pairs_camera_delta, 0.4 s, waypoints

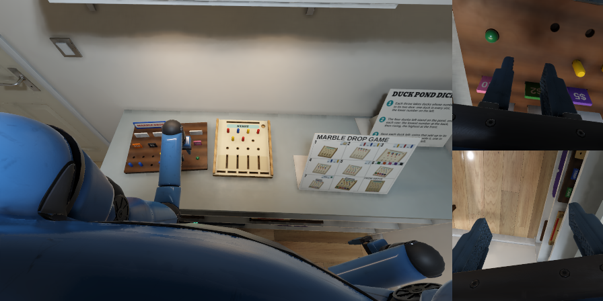R 479 376 647, 0 50 87, -31 -83 47, 94. L -203 3 910, 0 37 93, -100 2 -1, 34. Base. Camera 876, 0 -50 -87

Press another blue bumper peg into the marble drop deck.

R: position x=+0 y=+0 z=+0 | L: position x=-128 y=+42 z=-8 rotation rx=+3.6 ry=-1.2 rz=-1.4 | base forward=+0 left=+0 turn_left=+0.0
